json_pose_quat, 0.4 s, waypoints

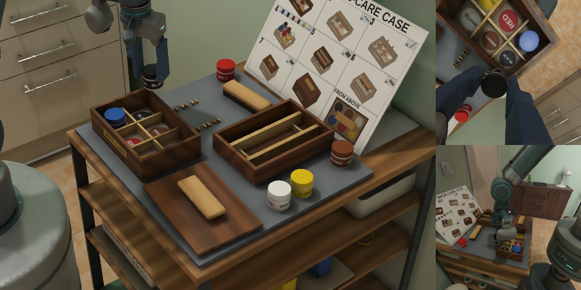R 471 -236 135, 1 0 -100, 36 93 0, 44. Base. Camera -856 -491 1035, 77 5 -64, 7 -100 0
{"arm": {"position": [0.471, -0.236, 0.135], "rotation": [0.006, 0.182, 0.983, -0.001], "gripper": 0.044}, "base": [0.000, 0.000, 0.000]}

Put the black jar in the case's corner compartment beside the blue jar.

{"arm": {"position": [0.443, -0.210, 0.123], "rotation": [0.001, 0.182, 0.983, 0.000], "gripper": 0.034}}
